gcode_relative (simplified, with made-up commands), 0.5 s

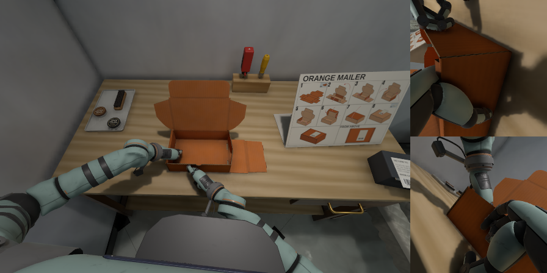R 331 85 19, 34 50 -80, 64 50 59, 24, tips 13 14 91, 13 65 91, 5 37 62. L 430 176 20, 60 14 -79, -4 99 15, 7, tips 11 -29 104, 17 -48 104, 4 -49 104. Base. Head 5 52. Camera 100 5 654, 55 6 -83, 9 -100 -1

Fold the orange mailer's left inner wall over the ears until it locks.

T1 G91 G1 X-10.8 Y-12.5 Z50.8 A-6.0 B2.5 C-1.1 S66.1
T1 M100 (thumb) 0.2 -20.4 12.1
T1 M100 (index) 1.1 23.4 11.7
T2 G91 G1 X0.7 Y0.3 Z1.0 A0.0 B0.0 C0.0 S0.0
T2 M100 (thumb) 0.9 -4.0 -2.5
T2 M100 (index) 0.2 2.3 -1.3
T2 M100 (middle) 0.0 1.5 -0.9
